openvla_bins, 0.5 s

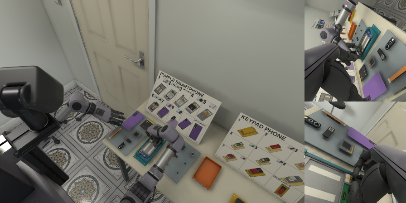R 2 225 1114, -2 63 77, -64 -61 48, 2, tips 15 33 108, 22 57 109, 5 44 64, -12 42 57, -28 39 52. L -227 101 1062, 37 20 91, -83 -38 42, 96, tips 15 12 123, 26 -105 124, 5 -106 125, -16 -106 122, -40 -102 103. Base. Camera 1021, 1 -64 -76

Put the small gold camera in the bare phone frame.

128 124 124 128 128 128 14 128 128 128 128 130 129 128 128 129 128 128 128 128 128 128 128 128 128 128 128 128 255 128 128 128 128 128 128 128 128 128 128 128 128 128 128 128 128 128 128
